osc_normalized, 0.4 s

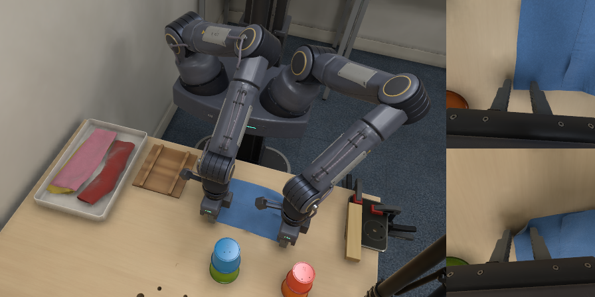R 493 46 18, -2 0 -100, -100 0 2, 30. L 498 253 18, -2 0 -100, -100 1 2, 30. Base. Camera 1049 193 988, -63 -16 -76, -31 95 6

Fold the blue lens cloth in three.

[-0.003, 0.000, -0.021, 0.000, 0.000, 0.000, 0.46, -0.002, -0.006, -0.015, 0.000, 0.000, 0.000, 0.46, 0.000, 0.000, 0.000]
